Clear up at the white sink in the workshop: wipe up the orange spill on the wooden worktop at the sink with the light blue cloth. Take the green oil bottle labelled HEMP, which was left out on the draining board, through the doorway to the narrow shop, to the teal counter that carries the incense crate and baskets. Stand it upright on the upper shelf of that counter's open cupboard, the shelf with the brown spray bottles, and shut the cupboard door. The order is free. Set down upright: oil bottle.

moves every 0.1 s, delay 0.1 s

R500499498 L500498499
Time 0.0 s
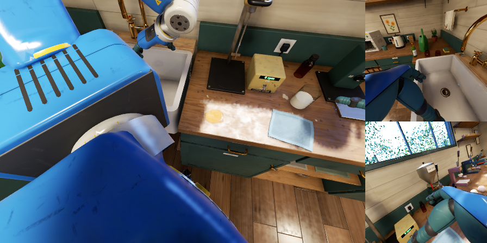C560 R604562305472541587594493533096t515488623i521606624m504606625e591610201 L477578367507584553599488506096t515512623i521394624m504394625e440485321 E550560

E490495
L499499498 E466481
L499499498 E432462
R499498499 E401444
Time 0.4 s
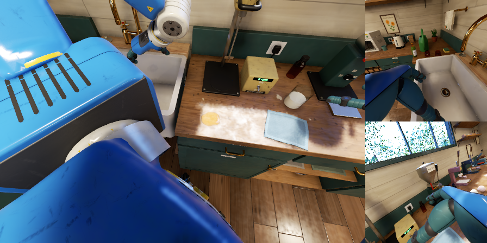C555 R591564319459541581587493548096t515488623i521606624m504606625e595611215 L455579360498585553597488522096t515512623i521394624m504394625e426486308 E541555

E380433
E376431
E390439
E420455
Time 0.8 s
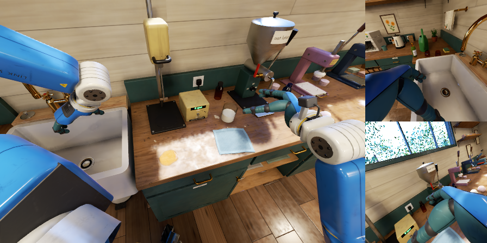C541 R544569346427541555558493581096t515488623i521606624m504606625e592616254 L404584324475585547578488562096t515512623i521394624m504394625e400492265 E515541

hold
hold
R501499499
hold
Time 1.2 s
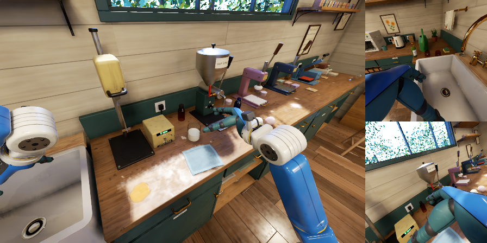C536 R525571351420541543544493589096t515488623i521606624m504606625e587618268 L390586307468585543567488573096t515512623i521394624m504394625e395494248 E506536

hold
hold
hold
B500497502
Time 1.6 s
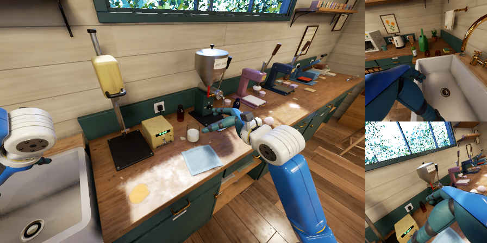C536 R525571351420541543544493589096t515488623i521606624m504606625e587618268 L390586307468585543567488574096t515512623i521394624m504394625e395494248 E506536

B501489508
B504476516
B506462525
B508450533
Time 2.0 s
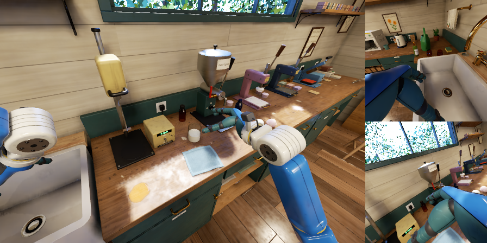C536 R527570351420542543544493589096t515488623i521606624m504606625e590619266 L392587307469585542567488574096t515512623i521394624m504394625e397493249 E506536

B509442539
B510438541
B510438542
B510441541
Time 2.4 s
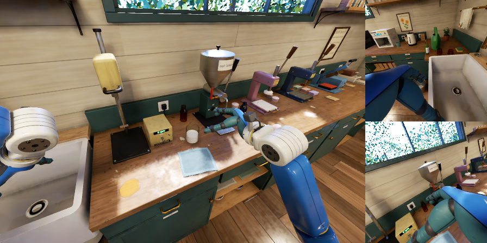C535 R526571351419540543544493589096t515488623i521606624m504606625e587619267 L391586307467584543567489573096t515512623i521394624m504394625e395493249 E506536

B509447537
B507455531
B505467523
B503480514
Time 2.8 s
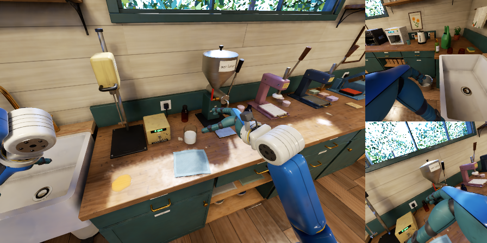C536 R524571351419540543544493589096t515488623i521606624m504606625e584618268 L389586307467584543567489574096t515512623i521394624m504394625e393494248 E506536

hold
hold
hold
hold
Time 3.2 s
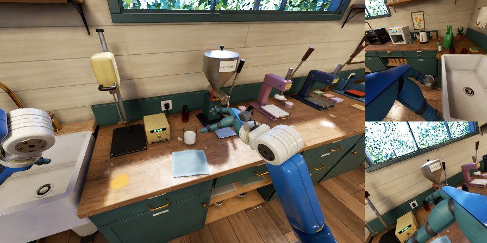C536 R524571351420541543544493589096t515488623i521606624m504606625e587618268 L389587307468585543567488574096t515512623i521394624m504394625e395494248 E506536

hold
hold
hold
hold
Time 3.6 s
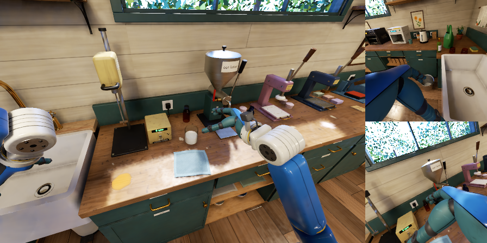C536 R525571351420541543544493589096t515488623i521606624m504606625e586618268 L390586307468585543567488574096t515512623i521394624m504394625e395494248 E506536

hold
hold
R506508496499503500500
R515519493499506499500
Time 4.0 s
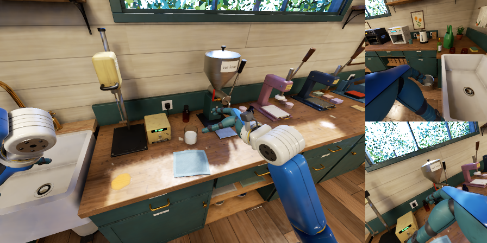C536 R526572351420541544546493589096t515488623i521606624m504606625e587619266 L390586307468585543567488574096t515512623i521394624m504394625e395494248 E506536

R524531489498510499500
R530537486497513499500
R532542485496514499500
R532543485497514499500
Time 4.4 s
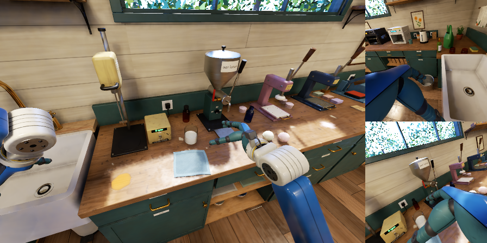C536 R539589346430545556561496579096t515488623i521606624m504606625e587626250 L390586307468585543567488574096t515512623i521394624m504394625e395494248 E506536

R531542486497514499500e497512450
R531542486497514499500e495509453
R531542487496514499500
R531542487496514499500
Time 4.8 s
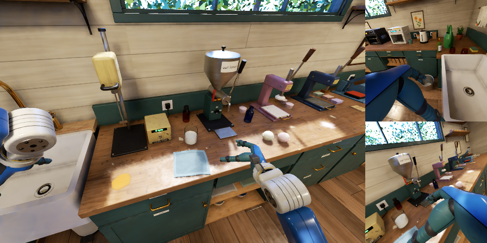C536 R550605342441548565574498567096t515488623i521606624m504606625e585631230 L390586307468585543567488574096t515512623i521394624m504394625e395494248 E506536

R532542487497514498500
R530541487497513498500
R525535488497511499500e487501471
R519526491498509500500e490500481
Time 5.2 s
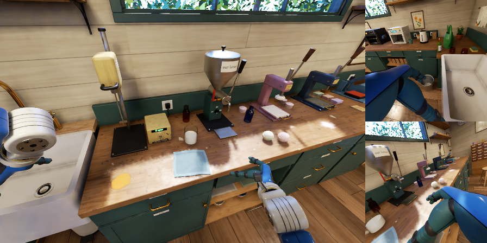C535 R562622337455552573585500553096t515488623i521606624m504606625e579632215 L390586307468585543567488574096t515512623i521394624m504394625e395494248 E506536

R511514495
R505505498499502500500
hold
hold
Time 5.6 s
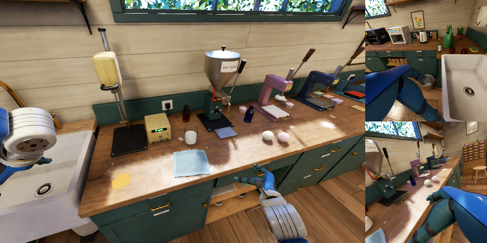C536 R565626336458553574587500549096t515488623i521606624m504606625e578632212 L390586307468585543567488574096t515512623i521394624m504394625e395494248 E506536

R500498499
hold
hold
R501497498
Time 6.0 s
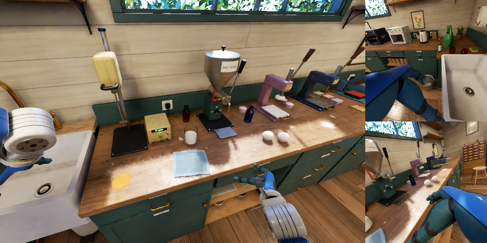C536 R565625336458553574587500549096t515488623i521606624m504606625e578632212 L390586307468585543567488574096t515512623i521394624m504394625e395494248 E506536

hold
hold
hold
hold
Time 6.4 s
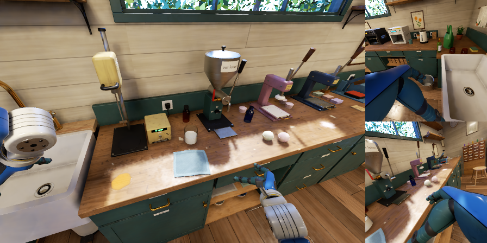C536 R566625336458553574587500549096t515488623i521606624m504606625e578632212 L390586307468585543567488574096t515512623i521394624m504394625e395494248 E506536

L502501499501499498500
L506506501503498495500
L510512503505496490500
L514518504507494486500e488511501
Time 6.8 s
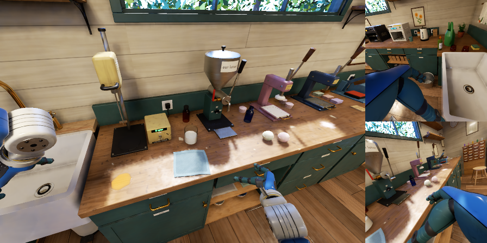C536 R565625336458553574587500549096t515488623i521606624m504606625e578632212 L392589308472585545563481575096t515512623i521394624m504394625e393496248 E506536

L520523506509492481500e485514501
L527527509511489476500e481519501
L534529512512486472500e477525501
L540529515513482468500e475530502
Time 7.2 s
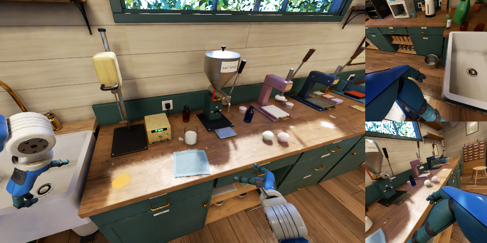C535 R566625336458553574587500549096t515488623i521606624m504606625e578632212 L403600313492584554541453578096t515512623i521394624m504394625e385503249 E506536

L548527518512479464500e474534503
L554522521511476461500e474539504
L558516524510473458500e475544504
L562509527508470454500
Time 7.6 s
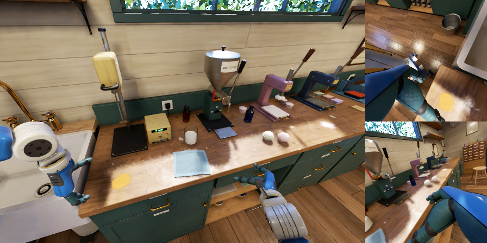C536 R566625336458553574587500549096t515488623i521606624m504606625e578632212 L428610323515570570474435571096t515512623i521394624m504394625e375519251 E506536

L563502530504467451500
L560494533500465449500
L556488535497464447500e488559511
L551484537493464446500e492561512
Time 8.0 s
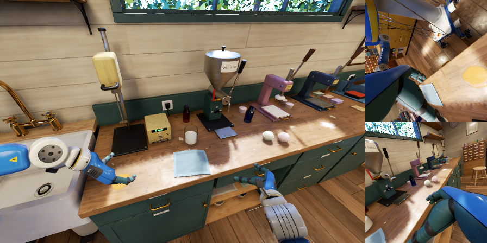C536 R566625336458553574587500549096t515488623i521606624m504606625e578632212 L449608336523558578416471546096t515512623i521394624m504394625e368542254 E506536

L544482537489465445500
L538482537485466444500
L530485536482467445500
L525490533479469446500e517564517
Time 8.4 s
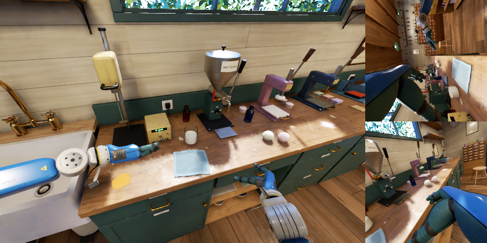C536 R566625336458553574587500549096t515488623i521606624m504606625e578632212 L464601351527555579412548498096t515512623i521394624m504394625e369567261 E506536

L521498530477470447500e522561517
L519504526477472449500e527558517
R501499499 L519512521476474452500e531556516
L520517515476477456500e534550515
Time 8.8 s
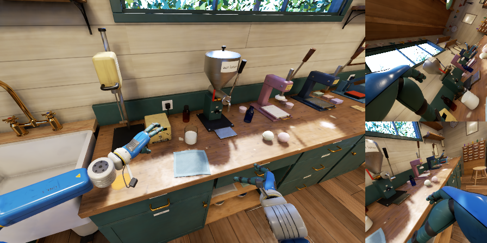C536 R566625336458553574587500549096t515488623i521606624m504606625e578632212 L473605363539557572482582445096t515512623i521394624m504394625e379591268 E506536

L522522509475478459500e537545514
L524524504476480463500e538539513
L526525499477481468500e538534512
L526526494479483473500e537529511
